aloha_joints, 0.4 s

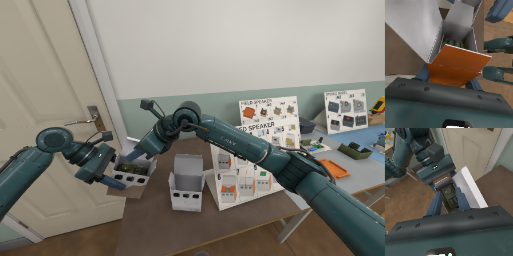R joints 74 5 -64 96 -102 63 1, 403 198 252, 3 78 -62, 99 -8 -6, 33. L joints 19 54 -3 119 92 -96 139, 392 253 151, 13 -57 -81, -98 -20 -1, 65. Torso joints 362. Base. Camera 119 6 514, 86 5 -51, 6 -100 0
[0.333, 0.946, -0.047, 2.070, 1.606, -1.667, 2.422, 0.59, 1.287, 0.081, -1.123, 1.675, -1.776, 1.105, 0.009, 0.30, 0.362, 0.000, 0.000, 0.000]

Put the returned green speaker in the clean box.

[0.506, 1.001, -0.204, 2.026, 1.652, -1.739, 2.393, 0.56, 1.264, 0.080, -1.089, 1.620, -1.633, 1.112, -0.286, 0.30, 0.363, 0.000, 0.000, 0.000]
